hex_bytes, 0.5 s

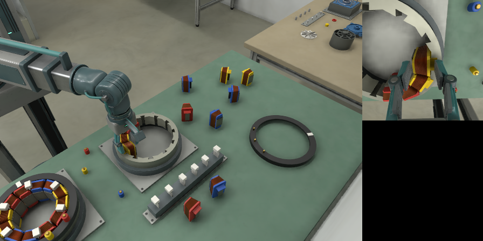R -178 680 542, 0 100 0, -73 0 -68, 41. Base. Camera 767, -1 73 69, 100 1 0

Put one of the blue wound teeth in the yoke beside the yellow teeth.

81273962D7FF802847934800800800
